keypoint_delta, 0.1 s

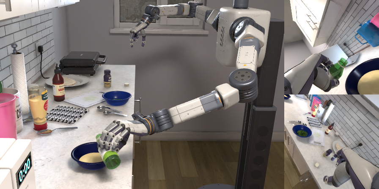R -24 330 1940, 0 100 0, -91 0 -42, 37, tips 15 11 125, 15 83 126, 6 43 74, -10 40 66, -22 39 59. L -104 482 904, -60 63 -50, 50 78 38, 38, tips 17 -16 125, 21 -70 126, 4 -69 126, -13 -65 121, -28 -61 109. Camera 585, 1 32 95, 100 -2 0

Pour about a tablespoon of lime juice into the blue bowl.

R500500500504500503496500499t500500500i500501500m500500500r500500500l500500500 L500500500493488495508511506t503454483i499528490m500516495r500503499l500499500
